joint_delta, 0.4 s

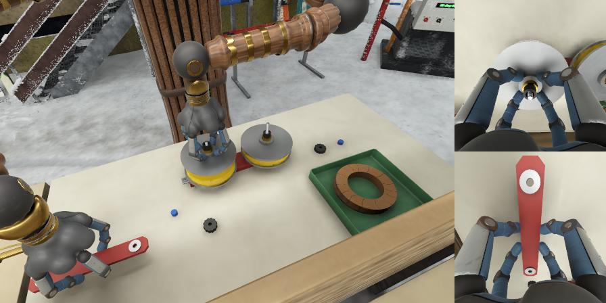R joints 55 89 -115 81 93 -64 -109, 727 -469 65, 0 0 -100, -70 71 0, 52, tips 0 -37 177, 34 3 176, 3 34 176, -34 -3 176. L joints 15 76 -98 107 74 -87 48, 531 -102 123, 0 1 -100, -70 71 1, 45, tips 0 33 178, 32 0 178, 0 -32 178, -33 0 178. Torso joints 429. Base. Camera 1024 -192 627, -66 21 -73, 36 93 -6

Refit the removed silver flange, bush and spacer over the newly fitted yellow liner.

R500501500501500500500485t502518491i479480489m481479488r520519490 L500476480485473516493487t500501500i501500500m500499500r499500500 B500500500
